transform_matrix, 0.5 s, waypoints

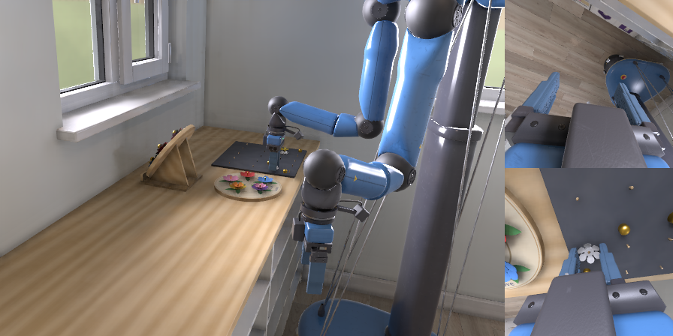R 365 -324 26, 0 0 -100, -24 -97 0, 35. L 329 487 92, 0 0 -100, 0 -100 0, 94. Base. Camera 478 1282 603, -2 -94 -35, -100 0 6
right matrix: 0.971 -0.237 -0.004 0.365 -0.237 -0.971 -0.003 -0.324 -0.003 0.004 -1.000 0.026; gripper: 0.035
left matrix: 1.000 0.000 0.000 0.329 0.000 -1.000 0.000 0.487 0.000 0.000 -1.000 0.092; gripper: 0.094
base: 0.000 0.000 0.000

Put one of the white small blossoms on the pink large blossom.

right matrix: 0.971 -0.237 -0.003 0.388 -0.237 -0.971 -0.003 -0.301 -0.003 0.003 -1.000 0.057; gripper: 0.031
left matrix: 1.000 0.000 0.000 0.330 0.000 -1.000 0.000 0.487 0.000 0.000 -1.000 0.092
